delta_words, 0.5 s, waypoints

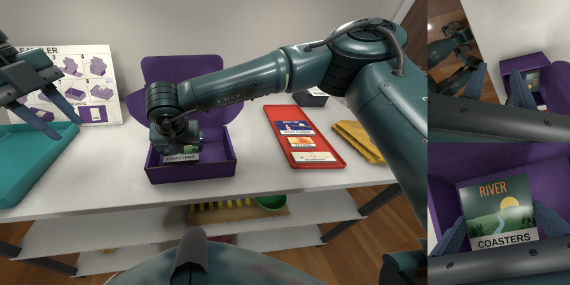R -96 327 335, -5 91 40, 99 0 12, 100. L -293 183 251, 20 98 4, 33 -10 94, 37. Base. Head -6 42. Camera 1191, 0 67 74, 100 0 0

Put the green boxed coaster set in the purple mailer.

R left 1 down 45 away 2 tipaway 0 close 3 L right 0 B500500500
